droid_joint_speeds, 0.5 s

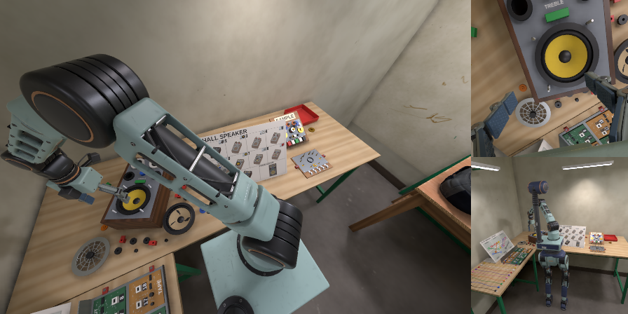R joints -43 43 11 82 -9 55 79, 397 443 982, 0 0 -100, -38 -93 0, 122. Torso joints 419. Base. Head -24 52. Camera -12 104 1548, 56 -25 -79, -41 -91 0

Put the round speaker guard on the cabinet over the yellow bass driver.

[-0.40, 0.24, -0.01, -0.47, -0.01, 0.23, 0.33, 0.66, 0.000, 0.000, 0.000, 0.000, 0.00, 0.00]
